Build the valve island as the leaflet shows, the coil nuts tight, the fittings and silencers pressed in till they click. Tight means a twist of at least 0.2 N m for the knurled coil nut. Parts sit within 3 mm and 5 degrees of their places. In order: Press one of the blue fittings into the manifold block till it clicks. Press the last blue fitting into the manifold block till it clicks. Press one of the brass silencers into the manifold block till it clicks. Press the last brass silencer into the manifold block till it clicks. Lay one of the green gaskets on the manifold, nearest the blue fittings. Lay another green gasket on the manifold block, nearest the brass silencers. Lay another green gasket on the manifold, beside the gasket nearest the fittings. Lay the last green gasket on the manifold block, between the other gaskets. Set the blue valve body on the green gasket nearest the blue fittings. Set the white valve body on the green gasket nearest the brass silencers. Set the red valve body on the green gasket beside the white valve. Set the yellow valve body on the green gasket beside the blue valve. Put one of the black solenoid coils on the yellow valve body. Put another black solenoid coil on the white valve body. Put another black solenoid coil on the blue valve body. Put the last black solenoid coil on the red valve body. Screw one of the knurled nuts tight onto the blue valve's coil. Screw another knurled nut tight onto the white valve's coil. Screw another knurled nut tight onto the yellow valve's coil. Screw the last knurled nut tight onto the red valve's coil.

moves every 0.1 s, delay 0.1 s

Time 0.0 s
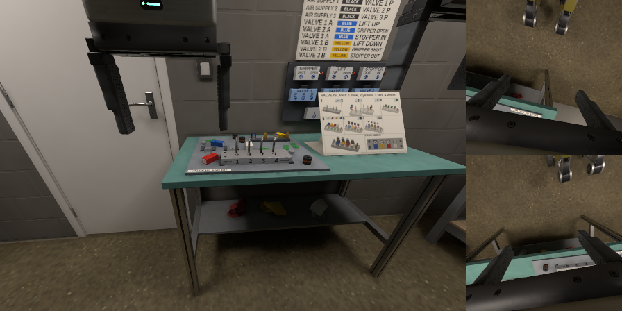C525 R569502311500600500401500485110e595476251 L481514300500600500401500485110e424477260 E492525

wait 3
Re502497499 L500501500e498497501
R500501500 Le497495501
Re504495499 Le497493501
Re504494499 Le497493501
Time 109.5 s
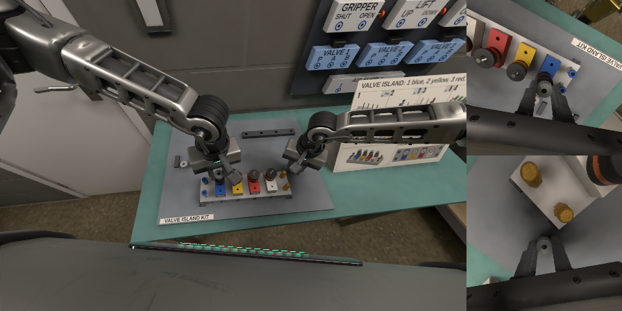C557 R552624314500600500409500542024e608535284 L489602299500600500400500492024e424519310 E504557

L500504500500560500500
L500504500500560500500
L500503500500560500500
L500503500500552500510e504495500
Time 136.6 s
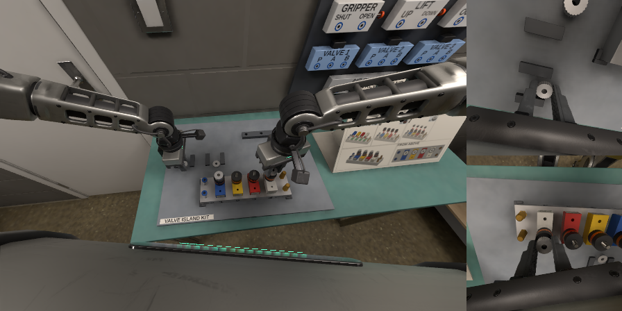C557 R528602302500600500401500486024e597527294 L455624319500600500509500400024e398530298 E504557

R499502500500559500500
R499502500500559500500e502507499
R499502500500560500500
R499502500500560500500
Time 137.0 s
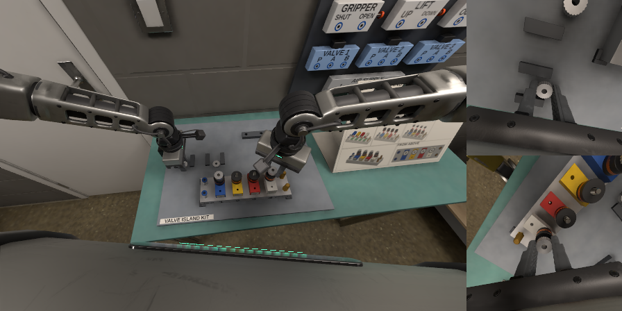C557 R528602302500600500427500569024e597530293 L455624319500600500509500400024e398530298 E504557

R499502500500559500500e502507499
R499502500500559500500
R499502500500560500500
R499502500500560500500e501506499
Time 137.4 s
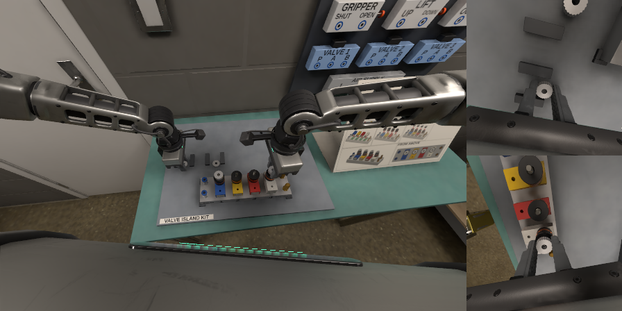C557 R528601302500600500508500600024e598532293 L455623319500600500509500400024e398530297 E504557

R500502501500560500500
R500502501500560500500
R500501501500559500500
R500501501500559500500e501508498
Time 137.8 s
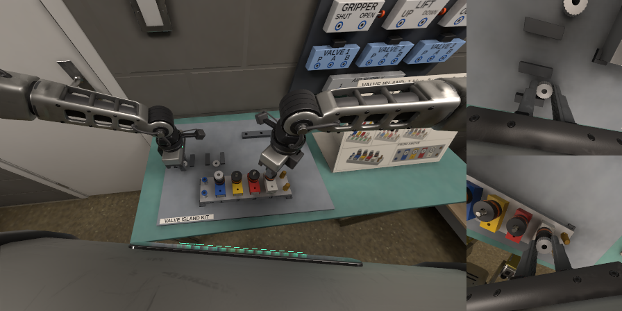C557 R528601302500600500583500555024e598535292 L455623319500600500509500400024e398530297 E504557

R500501501501560500500
R500501500501560500500
R500501500500560500500e499505499
R500501500500560500500
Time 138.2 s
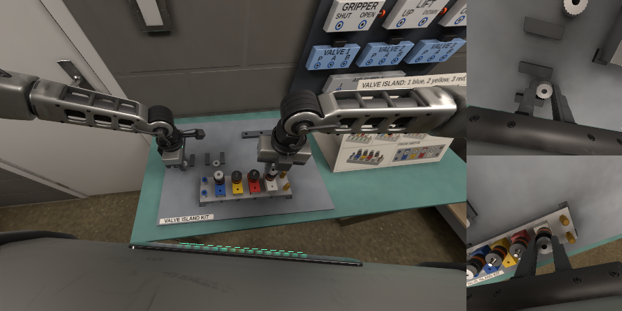C557 R528601302500600500598500480024e599538291 L455623319500600500509500400024e398530297 E504557

R500501500500551500510
R500501500500509500500
R500501500500465500500
R499499500500445500500
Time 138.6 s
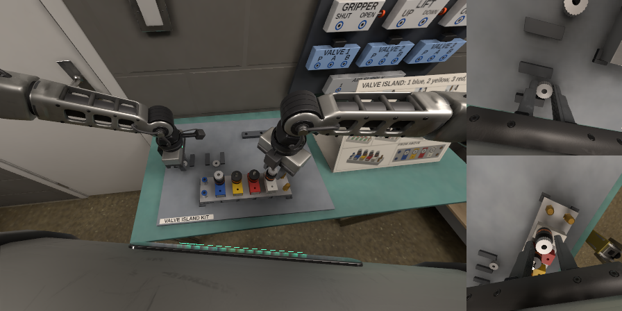C557 R528602302500600500577500436034e599539291 L455623319500600500509500400024e398530297 E504557

R499499500500441500500
R500500500500440500500e499489503
R500500500500440500500
R500499500500441500500
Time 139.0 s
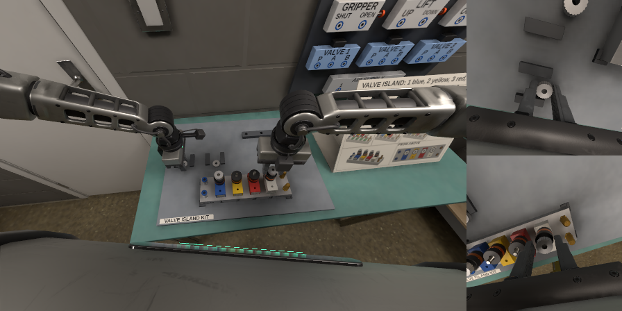C557 R528601302500600500600500508034e599536292 L455623319500600500509500400024e398530297 E504557

R500499500500441500500
R500500500500441500500
R500500500500441500500e498491502
R500500500500441500500
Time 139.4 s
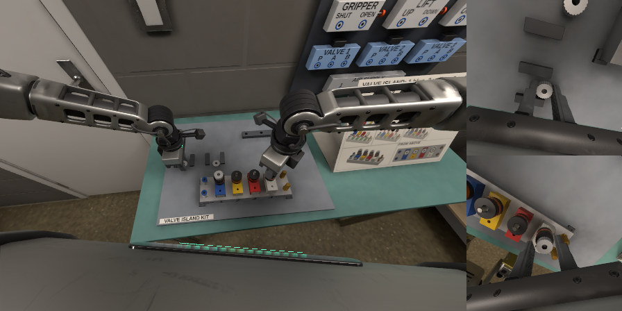C557 R528601302500600500546500589034e598532293 L455623319500600500509500400024e398529297 E504557

R500499500500441500500
R501500500499440500500
R500500500499440500500
R500500500500441500500e498491502
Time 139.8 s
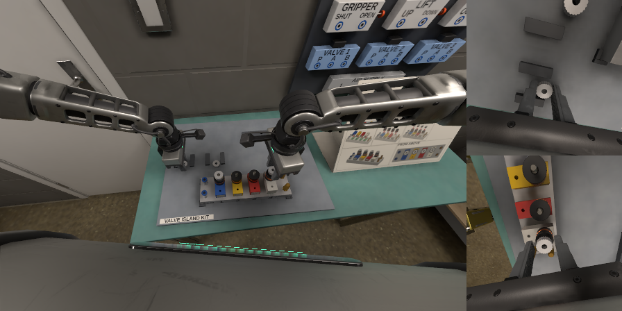C557 R528601302500600500470500595034e598531293 L455624319500600500509500400024e398530297 E504557

R500500500500441500500
R500500500500441500500
R500500500500441501500
R500500500500441500500
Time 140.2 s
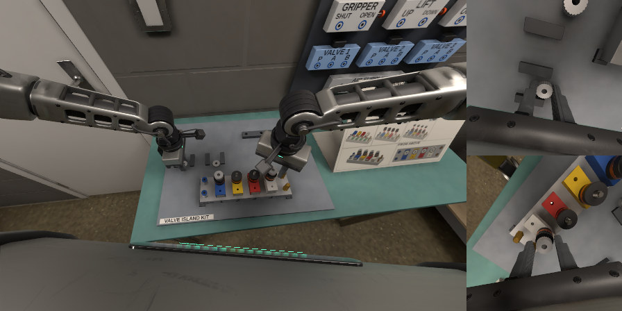C557 R528601302500600500407500536034e597527294 L455623319500600500509500400024e398530297 E504557

R500500500500441500500
R500500500500440500500e498492501
R500500500500440500500
R500499500500441500500
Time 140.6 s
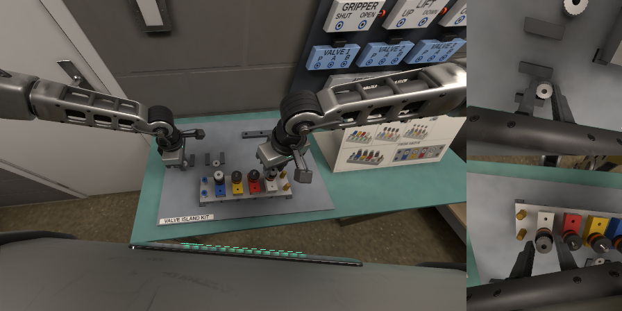C557 R528601302500600500414500449034e597525294 L455623319500600500509500400024e398529297 E504557

R500500500500449500466
R500500500500490500500
R500500500500535500500e500501500
R500500500500556500500
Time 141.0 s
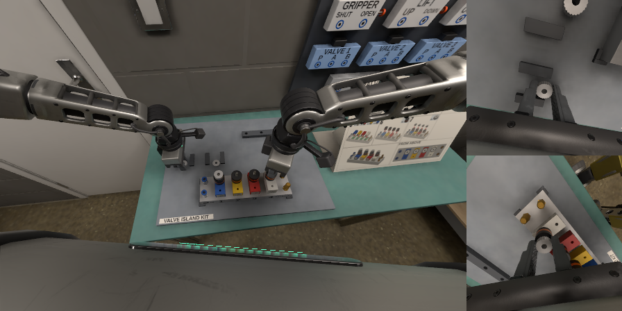C557 R528600302500600500456500410025e596523294 L455623319500600500509500400024e398529297 E504557

R500500500500559500500
R500500500500560500500
R500500500499560500500e500504500
R500500500499559500500
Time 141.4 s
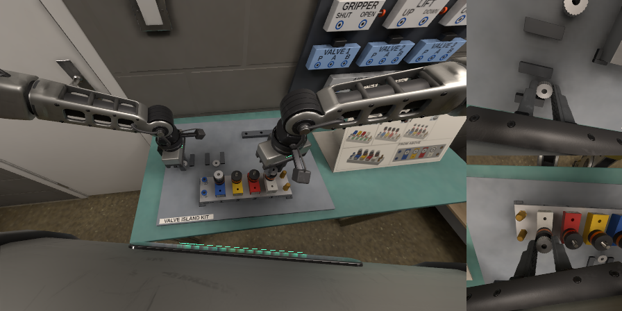C557 R528601302500600500401500487025e597526294 L455623319500600500509500400024e398529297 E504557

R500500500500559500500
R500500500500559500500
R500500500500559500500
R500500500500560499500e500504500
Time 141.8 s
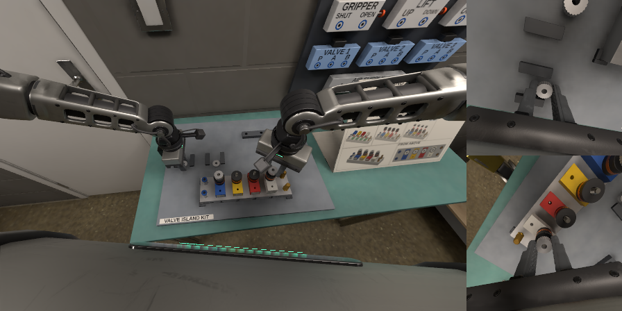C557 R528601302500600500420500560025e598528293 L455623319500600500509500400024e398530297 E504557

R500500500500560499500
R500500500500559500500
R500500500500559500500
R500500500500560500500e501505499
